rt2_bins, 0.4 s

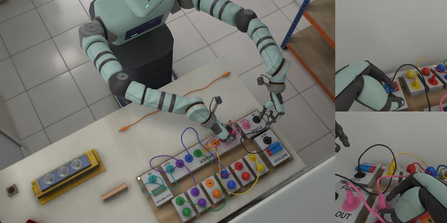R 770 71 901, 12 64 -76, 99 -16 1, 10, tips 13 23 105, 13 55 105, 6 36 60. L 808 175 988, 11 -62 -78, -98 -18 0, 10, tips 13 -23 105, 13 -55 106, 5 -36 63. Base. Camera 1042 -359 2180, -34 18 -92, 49 87 -1

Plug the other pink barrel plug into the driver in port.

0 127 127 130 128 128 128 221 128 129 128 128 128 128 128 128 130 128 128 128 128 128 128 225 128 128 128 128 128 128 128 128 128 128 128 128
